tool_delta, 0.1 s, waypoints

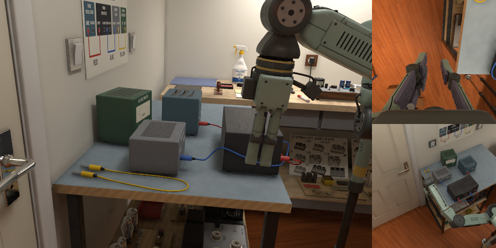R 144 224 536, -6 100 1, 9 0 100, 25. Base. Camera 386, 1 31 95, 100 -4 0

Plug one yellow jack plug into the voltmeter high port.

R499501500500501500500 B580571500
